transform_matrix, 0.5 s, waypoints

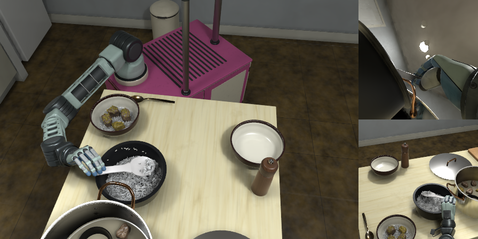R 718 621 134, -17 97 -17, -33 11 94, 0, tips 13 33 104, 17 45 105, 4 44 105, -11 42 102, -23 42 92. Camera 777 1105 913, -36 -50 -79, -80 60 -2
matrix: -0.928 -0.331 -0.169 0.718 -0.216 0.109 0.970 0.621 -0.303 0.937 -0.172 0.134; gripper: 0.000; thumb: 0.013 0.033 0.104; index: 0.017 0.045 0.105; middle: 0.004 0.044 0.105; ring: -0.011 0.042 0.102; little: -0.023 0.042 0.092

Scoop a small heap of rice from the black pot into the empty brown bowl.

matrix: -0.837 -0.444 -0.321 0.745 -0.377 0.043 0.925 0.617 -0.397 0.895 -0.203 0.129; thumb: 0.016 0.063 0.087; index: 0.016 0.023 0.092; middle: 0.004 0.034 0.099; ring: -0.009 0.036 0.099
